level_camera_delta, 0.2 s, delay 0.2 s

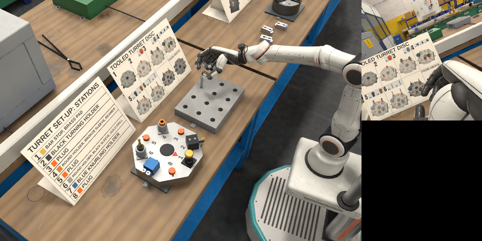R 80 1069 1133, -73 55 -39, -47 0 88, 11, tips 24 43 155, 25 90 157, 9 61 105, -14 58 94, -30 55 85. Base. Camera 1223, 0 78 62, 100 1 0

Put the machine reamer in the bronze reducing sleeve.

R504536508500503499501t500500500i500500500m500501500r500500499l500500500 B500500500
